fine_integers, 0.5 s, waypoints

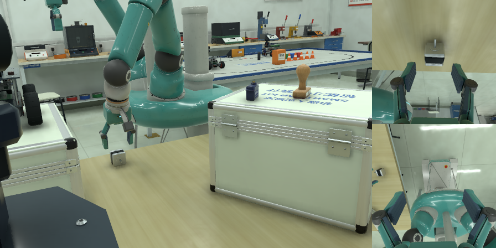R 433 69 408, 0 0 -100, 0 -100 0, 96. L 346 434 78, 0 -34 -94, 100 0 0, 64. Camera 573 1409 420, -41 -87 -29, -90 44 -5
43306,6931,40796,-31412,0,12,9600,34611,43379,7801,20362,20260,-3570,6385

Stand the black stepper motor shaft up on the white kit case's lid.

43325,6951,40784,-31414,0,9,9600,34692,42260,2438,20362,20263,-3590,6388
